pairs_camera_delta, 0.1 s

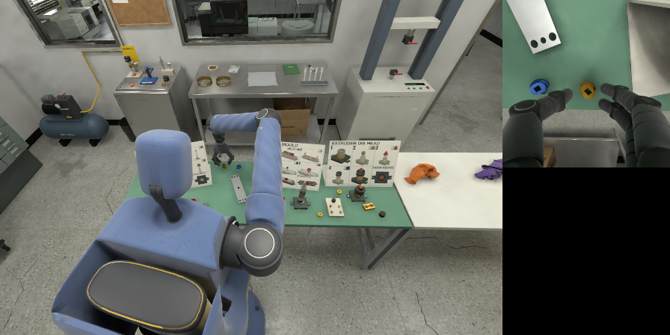R -190 -36 1625, 4 66 75, -100 -4 9, 45, tips 0 -35 177, 15 33 178, -15 33 178. Base. Camera 2012, -3 -67 -74

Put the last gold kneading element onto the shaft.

position x=-1 y=+11 z=+12 grip=-1 index index_x=+0 index_y=+0 index_z=+0 middle middle_x=+0 middle_y=+0 middle_z=+0
